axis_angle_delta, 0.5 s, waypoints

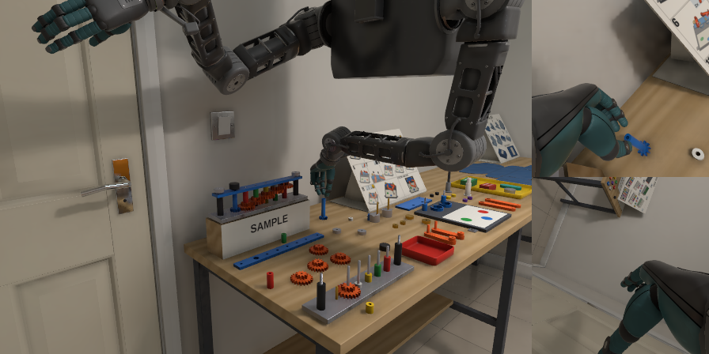R 745 -135 534, 53 -72 -44, 75 64 -15, 96, tips 15 -12 123, 21 106 124, 4 106 125, -13 107 122. L -20 -243 98, 0 0 -100, 34 94 0, 23, tips 15 -28 125, 23 -65 126, 6 -66 125, -10 -40 66. Base. Camera 923 579 451, -62 -75 -23, -77 64 -2

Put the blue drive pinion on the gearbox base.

right position: 0.0 0.0 0.0
left position: 0.2 -0.1 -5.0; rotation: -0.92 0.37 -0.11 0.1; gripper: 2.3; thumb: 0.0 0.0 0.0; index: 0.0 0.0 -0.1; middle: 0.0 0.1 0.0; ring: 0.0 0.0 -0.1
base: 0.0 0.0 0.0
